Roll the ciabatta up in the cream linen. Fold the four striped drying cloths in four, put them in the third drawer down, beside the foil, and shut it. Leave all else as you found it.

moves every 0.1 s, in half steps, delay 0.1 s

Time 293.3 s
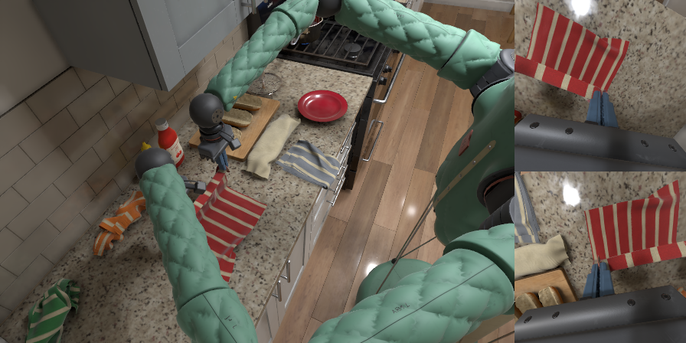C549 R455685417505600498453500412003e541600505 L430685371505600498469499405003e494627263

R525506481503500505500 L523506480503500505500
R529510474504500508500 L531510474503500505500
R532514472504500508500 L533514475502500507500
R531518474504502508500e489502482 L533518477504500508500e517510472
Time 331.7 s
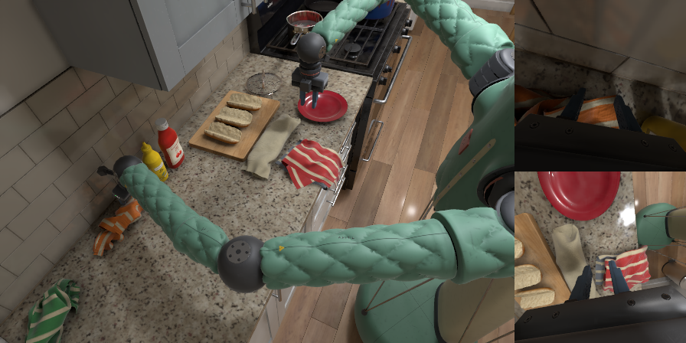C549 R525686485500600500588500453031e618616570 L363724423460589521543498590052e479658325

L503502497
L503502497
L503502499
L503502499
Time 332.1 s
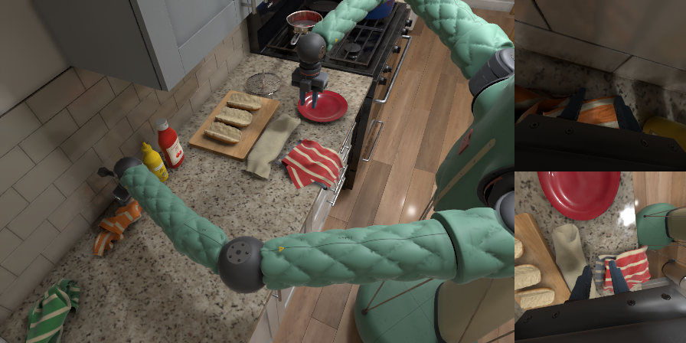C549 R525685485500600500588500453031e618616570 L363725423460589521543498590052e479659325

hold
hold
L503502497498500499493
hold
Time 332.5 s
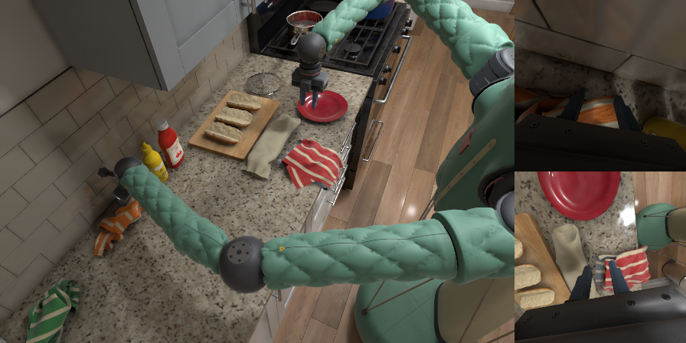C549 R525686485500600500588500453031e618616569 L363725423460589521543498590052e479659326

hold
L501502496500500500493
hold
L501504496500500500493
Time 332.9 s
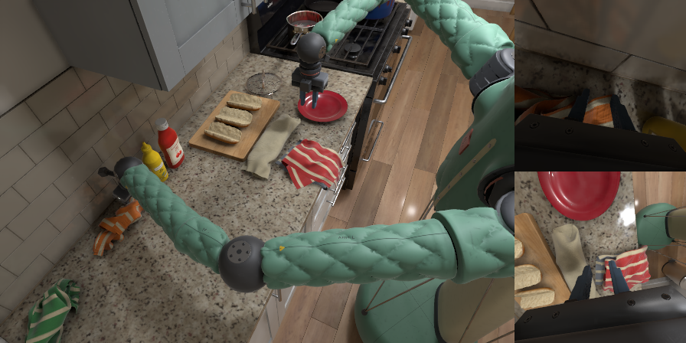C549 R525686485500600500588500453031e618616569 L363725423460589522543497590038e479659326

hold
L501502496497500501493
hold
L501502496500500500493
